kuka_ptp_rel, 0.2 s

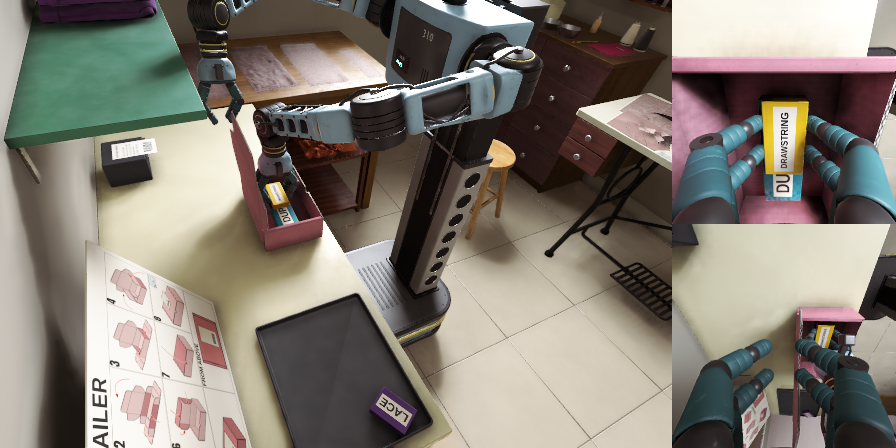R joints 104 38 -107 83 110 -70 -138, 559 -142 1035, 7 26 -96, -100 3 -7, 23, tips 19 -20 131, 19 19 131, -19 20 131, -19 -20 131. L joints 83 2 -111 71 89 -67 69, 462 -38 844, 0 0 -100, -100 3 0, 39, tips 19 28 130, 19 -27 131, -19 -27 131, -19 28 130. Torso joints 741. Base. Camera 690 719 1517, -35 -62 -71, -90 42 7

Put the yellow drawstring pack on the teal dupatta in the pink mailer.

R: PTP_REL {A1 -0.04, A2 -0.06, A3 0.01, A4 -0.13, A5 0.02, A6 -0.01, A7 -0.06}
R: GRIP(23.6)
L: PTP_REL {A1 -0.08, A2 -0.05, A3 0.00, A4 -0.21, A5 0.03, A6 0.01, A7 -0.15}
L: GRIP(41.4)
L: SET_thumb({thumb_x 0.0, thumb_y 10.2, thumb_z 1.7})
L: SET_index({index_x 0.0, index_y -15.2, index_z 3.0})
L: SET_middle({middle_x 0.0, middle_y -16.0, middle_z 3.8})
L: SET_ring({ring_x 0.0, ring_y 16.9, ring_z 3.8})
